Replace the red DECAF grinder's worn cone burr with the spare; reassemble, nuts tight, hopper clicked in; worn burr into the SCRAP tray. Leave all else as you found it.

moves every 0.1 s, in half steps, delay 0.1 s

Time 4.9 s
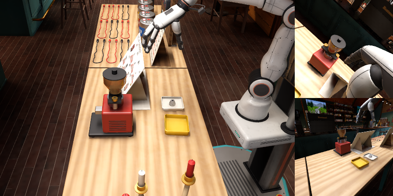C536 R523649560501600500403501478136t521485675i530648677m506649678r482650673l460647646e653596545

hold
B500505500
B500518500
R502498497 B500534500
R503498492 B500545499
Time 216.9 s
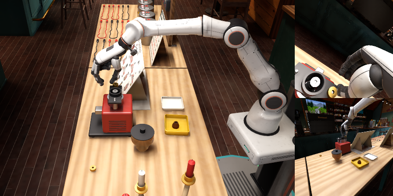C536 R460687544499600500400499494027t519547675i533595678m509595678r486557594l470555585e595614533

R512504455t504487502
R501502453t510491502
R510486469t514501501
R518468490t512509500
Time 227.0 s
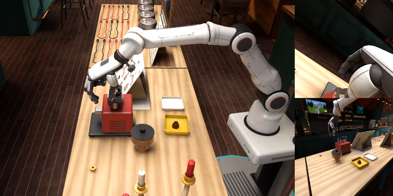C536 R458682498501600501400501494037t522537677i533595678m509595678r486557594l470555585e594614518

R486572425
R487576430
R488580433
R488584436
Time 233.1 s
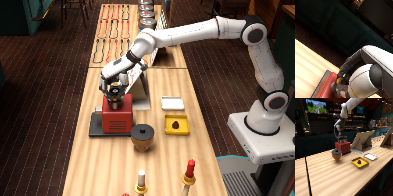C536 R470687514500600500400500494016t521547677i534583678m509584677r486560580l469560572e605607523

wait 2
Rt502510498i499495499m500496499
Rt499500500i500499500m499500500r500499500
Rt500499500i500501500m500501500
Rt500499500i500502500m500502500
Rt500499500i500503500m500503500
R501498503t500498500i500503500m500503500
R494496510t501492500i500509500m500509500r500498503l501498504
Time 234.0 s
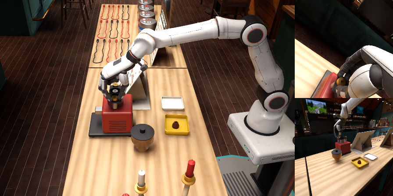C536 R470687514500600500400500494021t520544677i534585678m509586678r486560580l469560572e605607523

R487496518t501491499r500498509l500498504
R482496510t501493499r500498507l501497508
R484498495t500498499l500499505
R490498475t500502500i500501500r500500503l500500504
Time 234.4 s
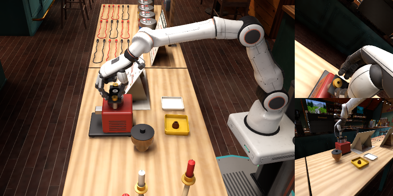C536 R467687516500600500400500494038t521535676i534594678m509595678r486558587l469557577e602608523

R490498463t501506500l500500502
R481498467t504509500r500500503l501500502
R468498482t505514499r500500503l501500502
R469498509t503517498r500500503l501500502
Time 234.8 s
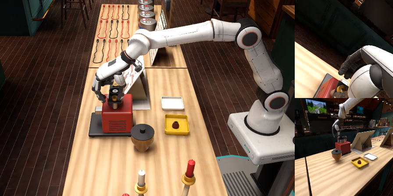C536 R464687510501600500400501494048t520526678i534595678m509595678r486558590l469557582e599610522

R476498530t499518498r500500503
R493498545t495512498l500499501
R503494547t489506499l500499501
R494480529t489498500
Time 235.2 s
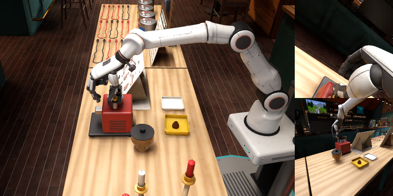C536 R459687513501600500400501495026t529548675i534595678m509595678r486557593l470556584e595613522

R485470505t493494501
R527476495t499492501
R574494499t502492501
R564512500
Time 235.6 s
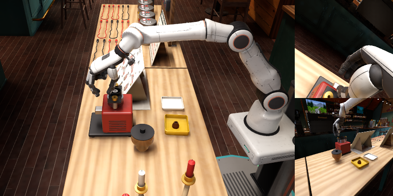C536 R460683517501600500400501494030t519544676i534595678m509595678r486557594l469556584e596613524

R521528497
R493526493
R486508489
R490496475
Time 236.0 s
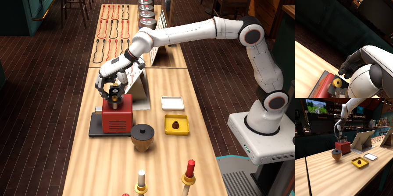C536 R467687516500600500400500494038t520536677i534595678m509595678r486557594l469556584e602608523

R490498463t503506500
R479498466t506509499
R468498482t507514499
R469498509t504517498
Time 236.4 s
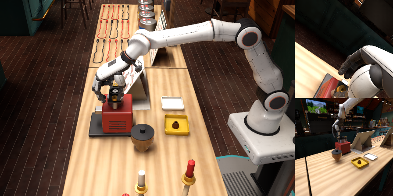C536 R464687510501600500400501494048t520527678i534595678m509595678r486557594l469556584e599611521

R477498533t499516497
R495496546
R504494545t492503499
R495480527t492496501
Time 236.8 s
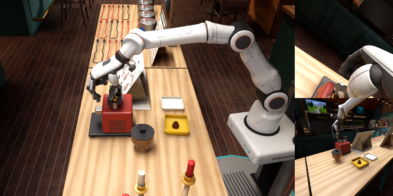C536 R459687514501600500400501494026t528548674i534595678m509595678r486557594l469556584e595613523

R485470505t493493502
R525474497t498492502
R572494498t501493501
R564510500
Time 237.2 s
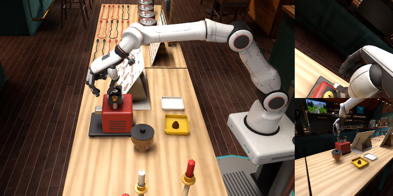C536 R460683517501600500400501494031t519543676i534595678m509595678r486557594l469556584e596613524

R523528498
R493528493
R486510489
R490496475
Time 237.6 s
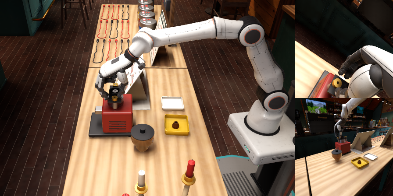C536 R467688516500600500400500494038t520536677i534595678m509595678r486557594l469556584e602608523

R490498463t503505500
R481498467t505509499
R468498482t506513499
R467496508t503516498
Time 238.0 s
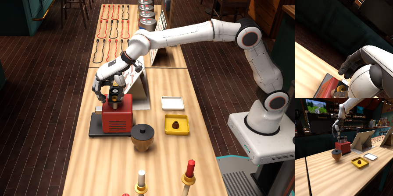C536 R464687510501600500400501494047t520527678i534595678m509595678r486557594l469556584e599610521

R477496533t499516498
R495496546t496511498
R503492547t490506499
R494478529t489497500
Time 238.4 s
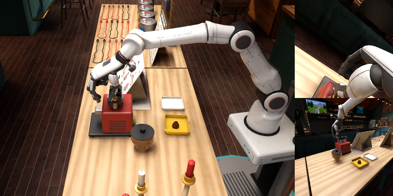C536 R459688513501600500400501495026t530548675i534595678m509595678r486557594l469556584e595613522

R484468507t492492501
R525474497t498492501
R572492498t501493501
R562512499t502495501
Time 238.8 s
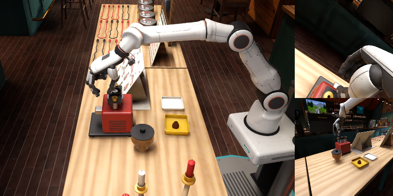C536 R460683517501600500400501494031t519543675i534595678m509595678r486557594l469556584e596612524

R523528498
R494528494
R486510489t501499500
R489498476
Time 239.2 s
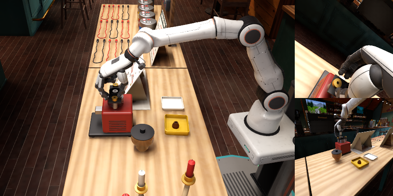C536 R467687516500600500400500494037t520537677i534595678m509595678r486557594l469556584e603608523

R490498463t504505500
R481498467t506509499
R468498482t506513499
R467498508t503516498
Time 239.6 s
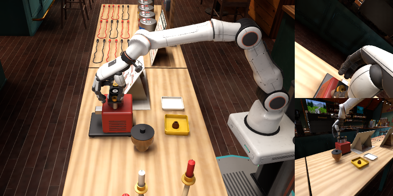C536 R464687510501600500400501494047t521527678i534595678m509595678r486557594l469556584e599610521

R475496532t499515498
R495496546t496510498
R505492548t490505499
R494476529t489497500
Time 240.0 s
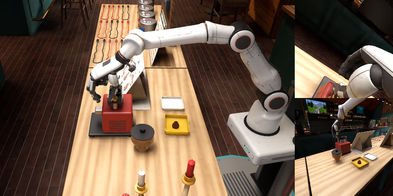C536 R459688513501600500400501495026t530548675i534595678m509595678r486557594l469556584e595613522

R477468507t492492501
R481476497t498492501
R494490498t501493501
Rt502495501
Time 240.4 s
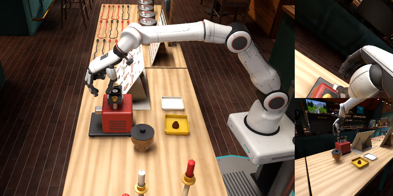C536 R456683517500600500400500494031t519543675i534595678m509595678r486557594l469556584e592616524

hold
R510498499
R547498501
R582500502
